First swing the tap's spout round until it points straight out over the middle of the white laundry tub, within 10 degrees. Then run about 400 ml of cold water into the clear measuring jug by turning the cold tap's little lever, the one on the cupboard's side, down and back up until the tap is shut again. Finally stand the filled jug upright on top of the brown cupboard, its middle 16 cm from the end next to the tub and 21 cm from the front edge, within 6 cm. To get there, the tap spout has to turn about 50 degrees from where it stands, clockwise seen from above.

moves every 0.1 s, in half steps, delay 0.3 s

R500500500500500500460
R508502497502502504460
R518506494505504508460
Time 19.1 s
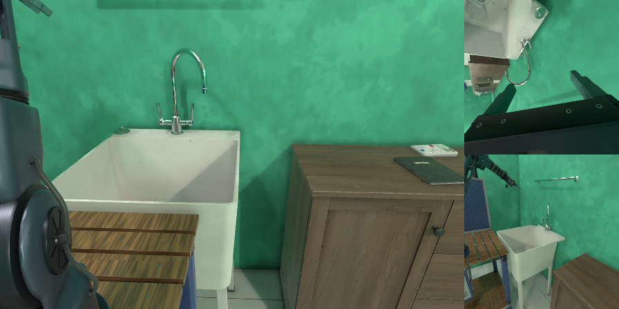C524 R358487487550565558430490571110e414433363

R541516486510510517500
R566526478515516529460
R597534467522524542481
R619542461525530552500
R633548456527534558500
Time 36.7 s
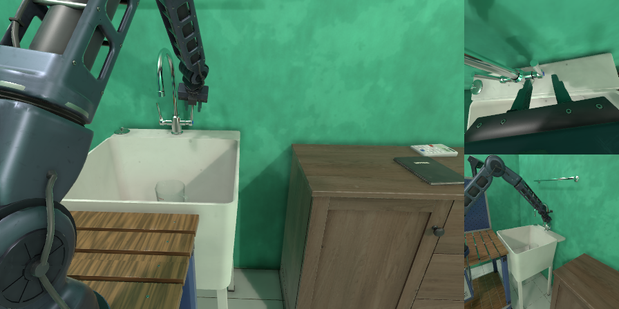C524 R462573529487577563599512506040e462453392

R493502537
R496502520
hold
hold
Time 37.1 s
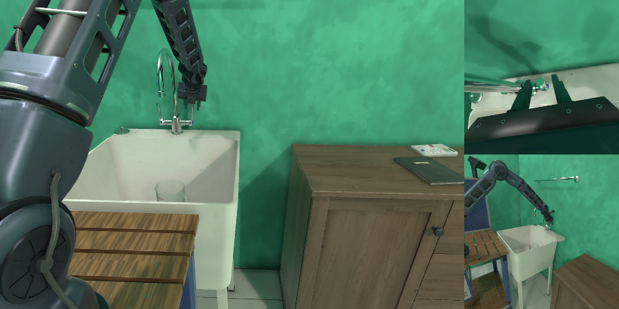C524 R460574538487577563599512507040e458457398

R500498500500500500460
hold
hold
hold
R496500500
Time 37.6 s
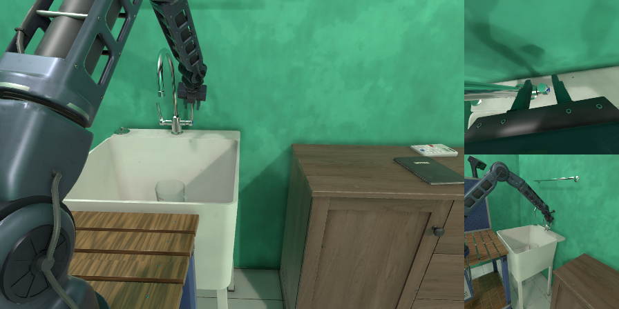C524 R459575540487577563599512507040e457459400

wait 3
R497500492
R496502482
R497508464
R495514444
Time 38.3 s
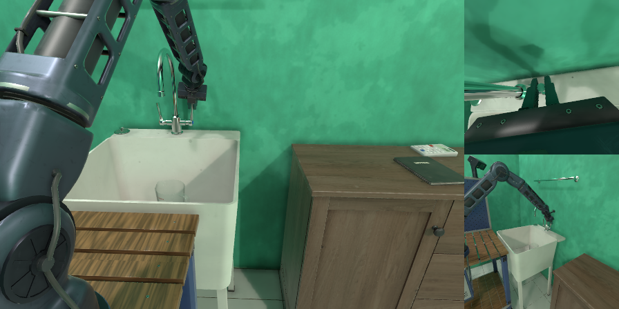C524 R460574540487577563599512507013e457459400

R496526430
R495536426
R494548428
R494558434
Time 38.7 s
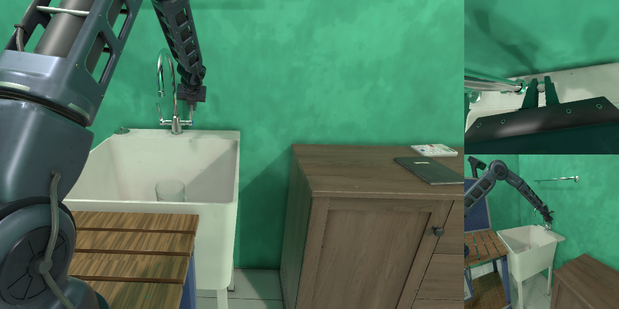C524 R459575535488576564599510506013e459457397

R495566444
R494566454
R495558468
R496544478
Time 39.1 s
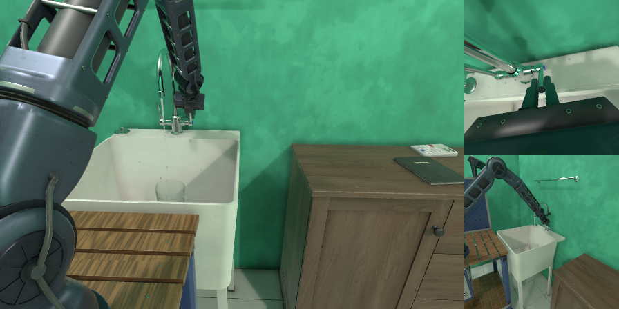C524 R459581525489576564599510505014e466455393

R497530484
hold
R497510492
hold
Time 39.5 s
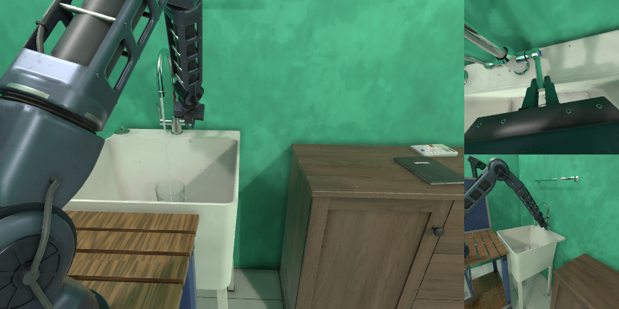C524 R459589521488576564599511506013e474457393

hold
hold
hold
hold
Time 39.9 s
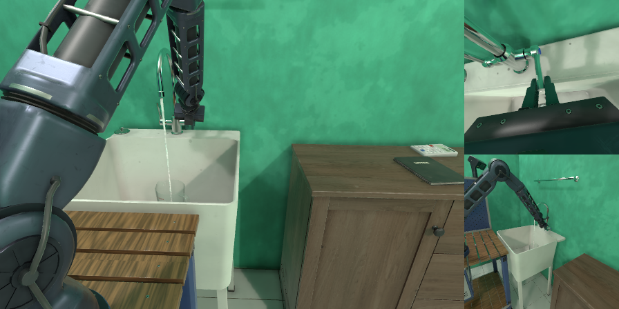C524 R459590520488576563599511506013e475458393

hold
hold
hold
hold
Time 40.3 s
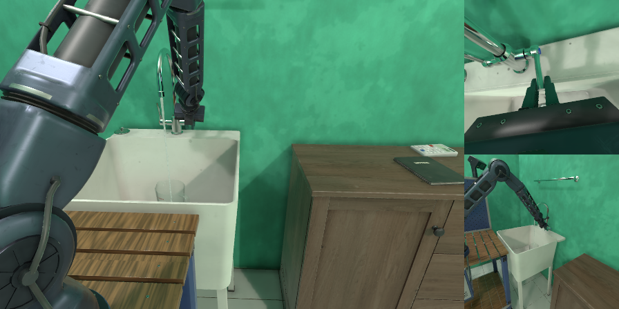C524 R459590520487576563599511506013e475458393

hold
hold
hold
hold
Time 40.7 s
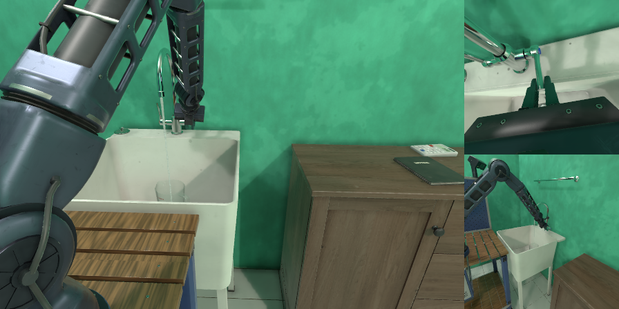C524 R459590520487576563599511506013e475458393

hold
hold
hold
hold
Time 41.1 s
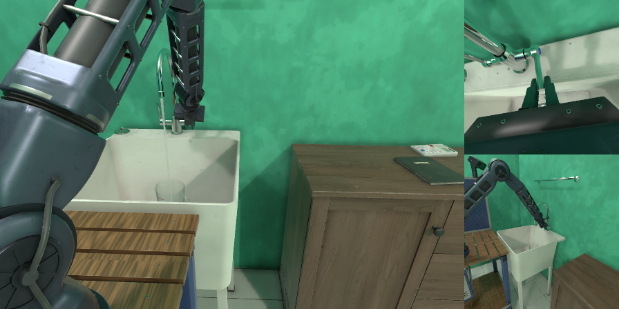C524 R459590520487576563599511506013e475458393

hold
hold
hold
hold
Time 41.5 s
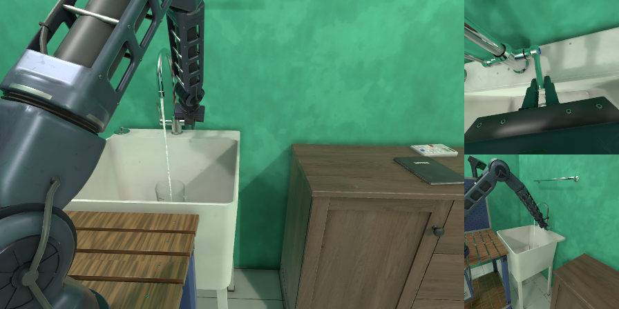C524 R459590520487576563599511506013e475458393

hold
hold
hold
hold
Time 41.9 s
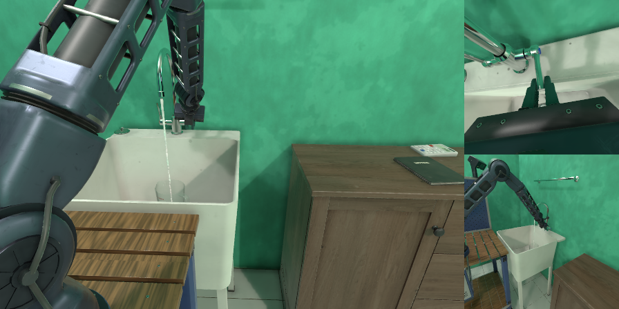C524 R459590520487576563599511506013e475458393

hold
hold
hold
hold
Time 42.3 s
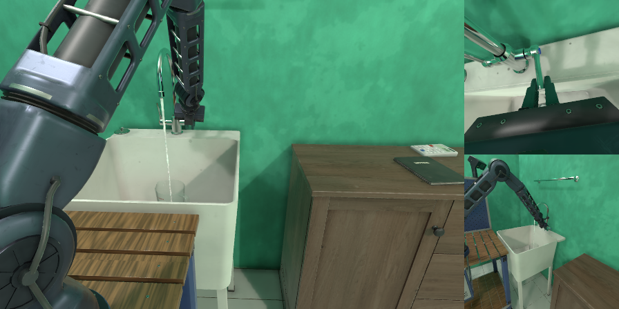C524 R459590520487576563599511506013e475458393

hold
hold
hold
hold
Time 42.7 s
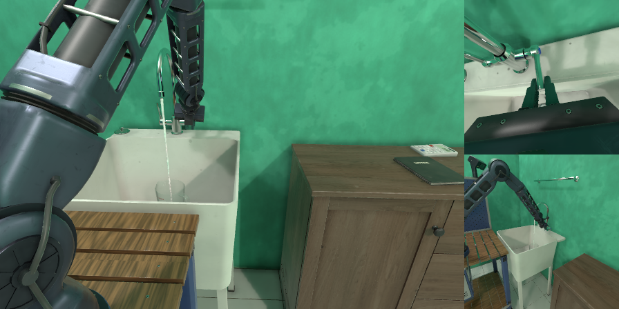C524 R459590520487576563599511506013e475458393

hold
hold
hold
hold
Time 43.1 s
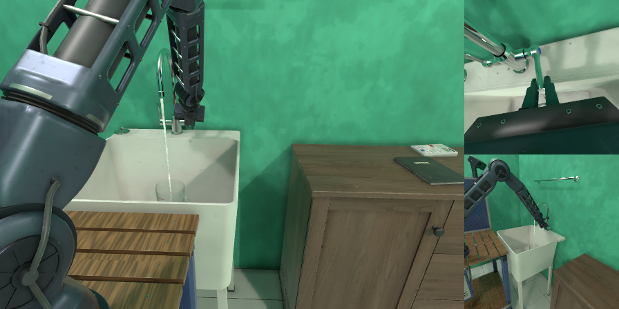C524 R459590520487576563599511506013e475458393

hold
hold
hold
hold
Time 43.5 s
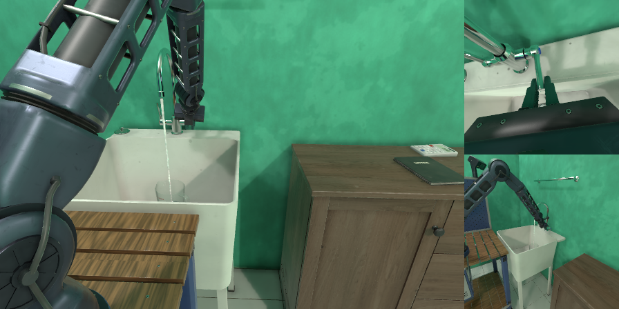C524 R459590520487576563599511506013e475458393

hold
hold
hold
hold
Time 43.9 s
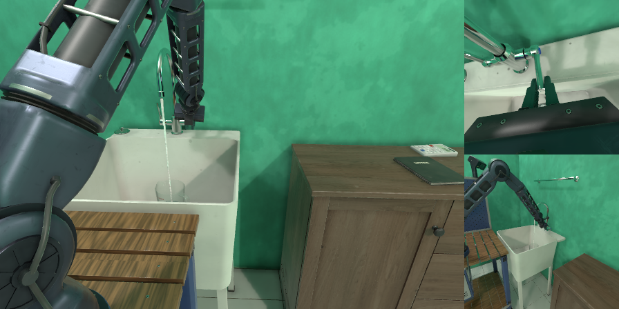C524 R459591520487576563599511506013e475458393

hold
hold
hold
hold
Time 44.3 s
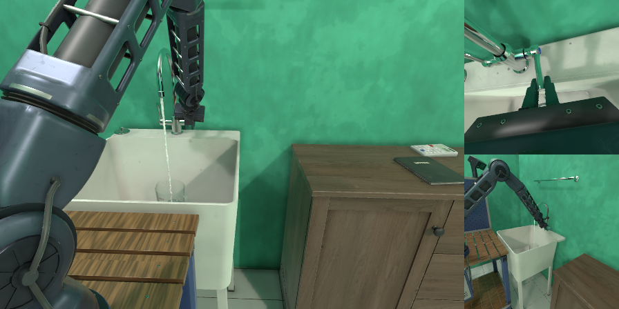C524 R459591520487576563599511506013e475458393

R497502494
R498496496
R496486500
R497468510
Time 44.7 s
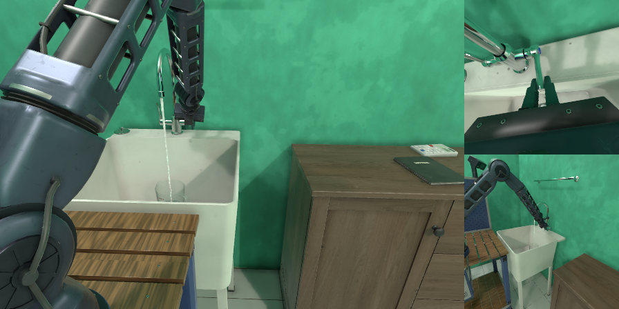C524 R459591520487576563599511506013e475458393

R498448522
R497432538e445478495
R499432552e444486503
R498438564
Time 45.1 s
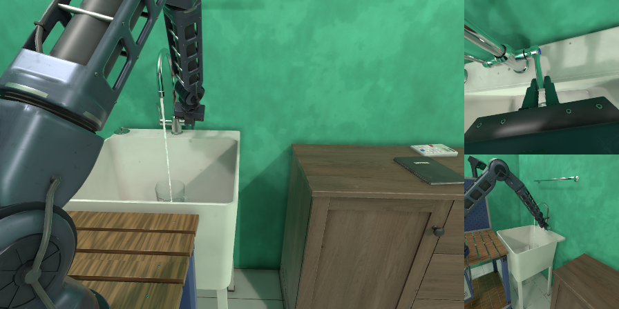C524 R459589521487577562599512505013e473458394

R499446574
R499460578
R497472577
R498482566
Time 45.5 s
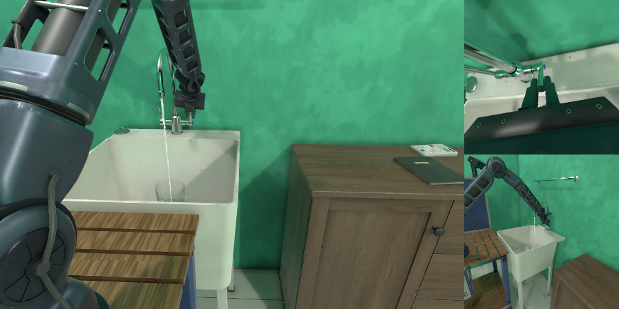C524 R459579527488578561599511505014e461454394

R497490553
R497494532
hold
hold
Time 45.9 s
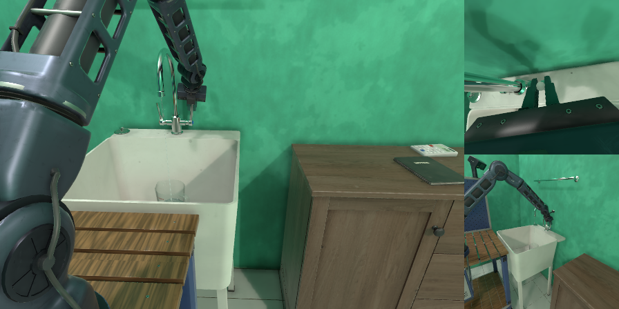C524 R459575538487578561599511506013e455457399

hold
hold
R497494514504500500527
hold
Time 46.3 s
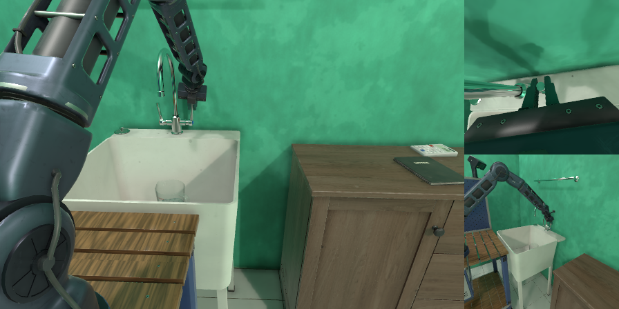C524 R459575539487578562599512507013e456459400

hold
hold
R500502500
hold
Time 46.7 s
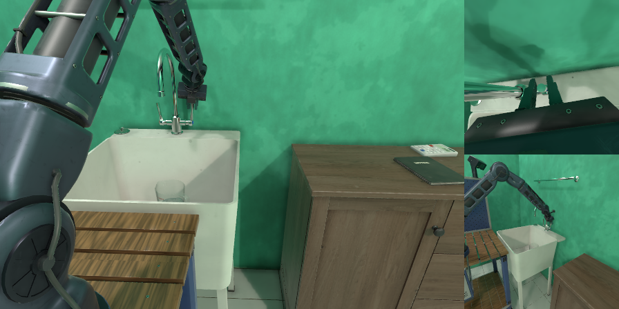C524 R459574541487577563599511507032e456459400

R501500494
R505498486
R509498467498500500500
R515500446496498502500
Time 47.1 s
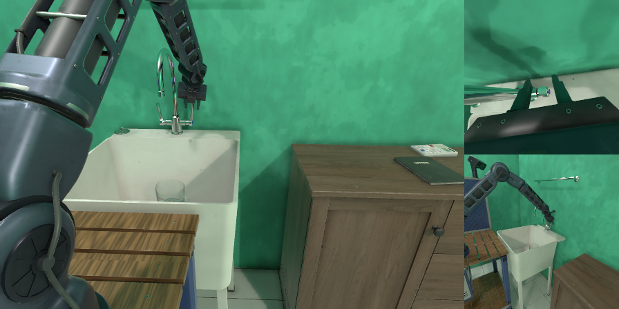C524 R459574541487576563599511507040e456459401

R515510424492492503500
R514526406484484503500e537476463
R501552396476470504500e534488477
R488576393468460507500
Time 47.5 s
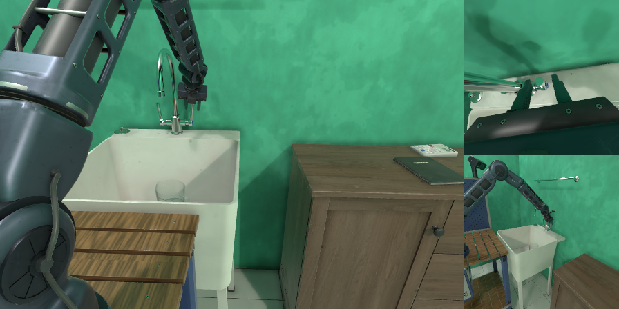C524 R461574536486577562599512507040e458457398

R480596393466454505500
R475610396472452502500
R475618402482454498500
R478626412493458495500
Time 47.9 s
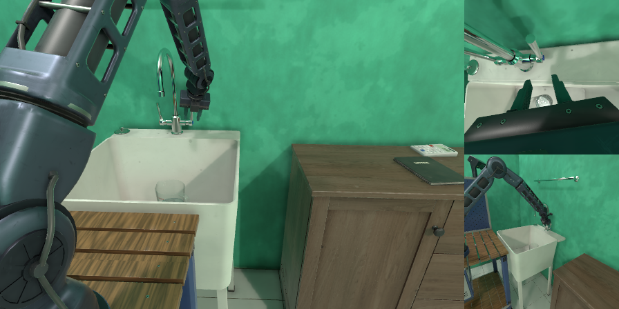C524 R460583519475584549596516521040e464455393

R487630423503464492500
R494634434509466489500e575558525
R499636446511470489500e577570531
R500636456511472491500e577580535
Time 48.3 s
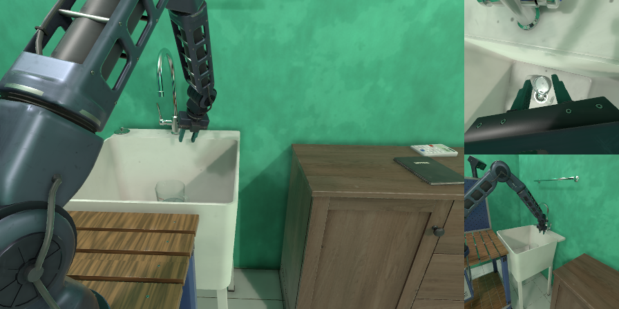C524 R456602504466588533589518543040e471460396

R499628468509478493500e572586538
R496614478505482493500e559582535
R495588490504488496500e543568530
R494562499
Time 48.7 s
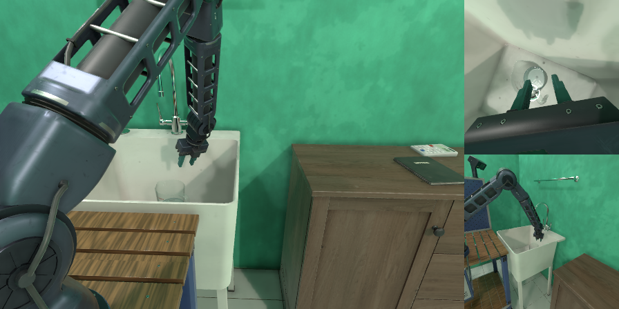C524 R456624495466588533581510558040e484470401

R496538502
hold
hold
hold
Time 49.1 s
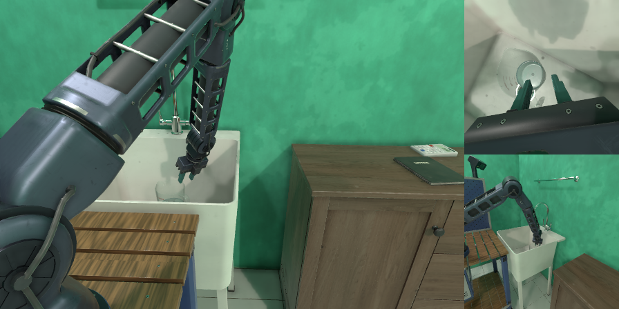C524 R455638493465588532577507564040e492482406

hold
R496506502
R494512505
R489526509
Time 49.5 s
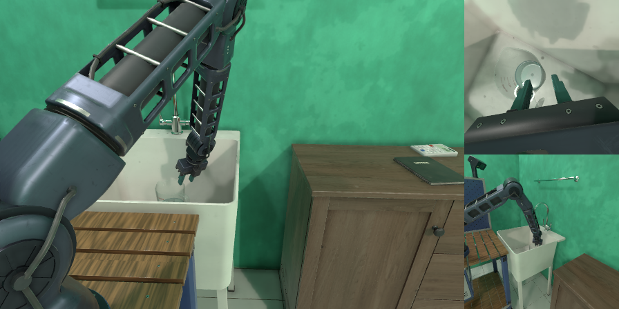C524 R455640494465588532577507564040e493484407

R485540513
R478554518
R474562522
R474562522
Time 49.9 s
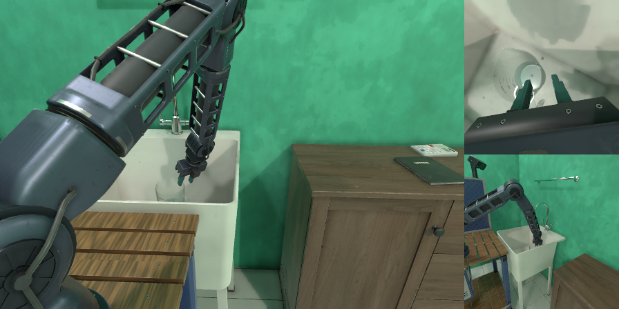C524 R454642495465588532577507564040e493486408

R478556520
R483544516
R487528511
R493516507
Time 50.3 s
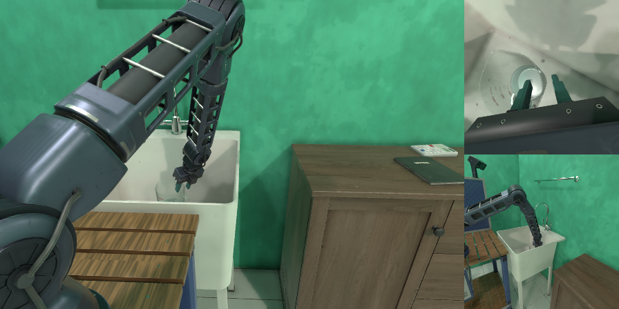C524 R450652498465588532577507564040e492494414

hold
hold
R500500500500500500460
hold
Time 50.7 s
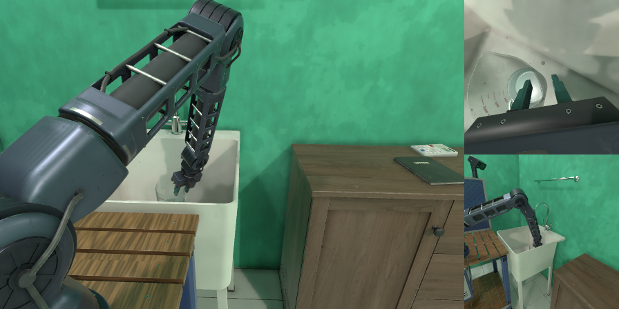C524 R448657500465588532577507564040e492500417

hold
R500500500
hold
hold
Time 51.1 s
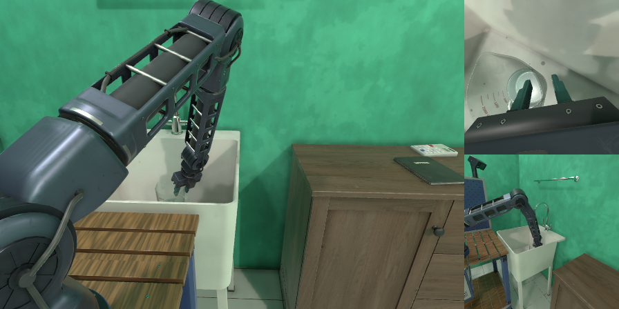C524 R448657500465588532577507564040e492500417

hold
hold
hold
hold
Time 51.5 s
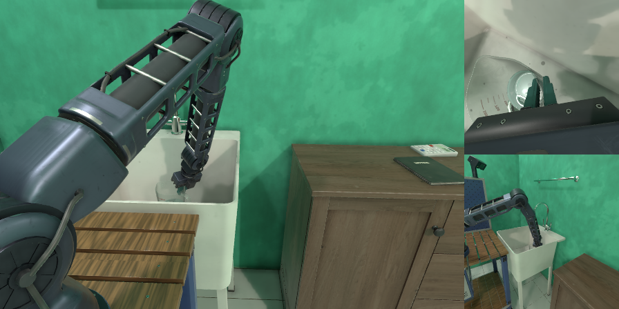C524 R448657500466588532577507564009e491500417

R500494500
R502488498
R503472494
R505456488
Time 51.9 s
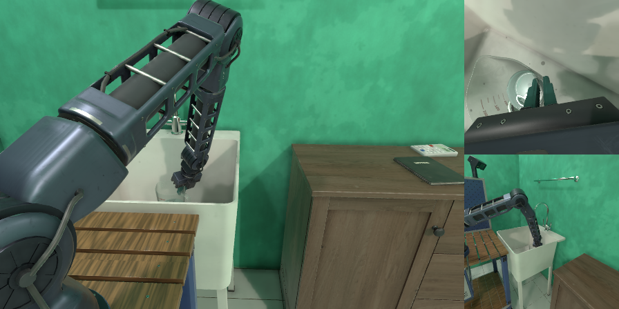C524 R448657500466588532577507564009e491500417

R510436481
R514420473
R517410466e496418452
R519408462e495416448
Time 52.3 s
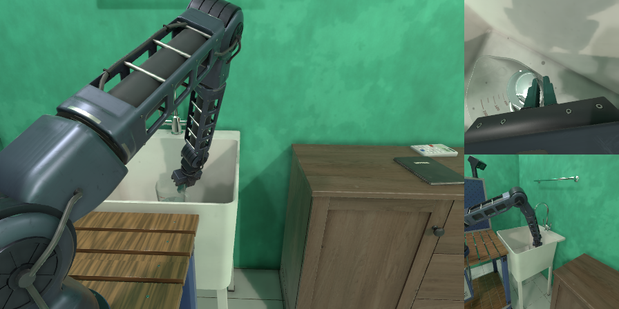C524 R449653499466588533577506564009e492497416

R519418464e496426450
R517430468
R512448479
R507462485
